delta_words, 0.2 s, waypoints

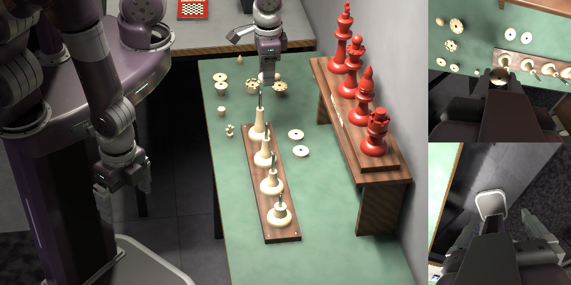R -198 961 910, 0 100 0, -64 0 -77, 94. L 111 966 1342, 1 100 1, 11 1 -99, 41. Base. Camera 1163, -1 66 75, 100 2 0

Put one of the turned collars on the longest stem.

R right 0 L left 12 down 1 near 23 cw 1 close 6 B500500500
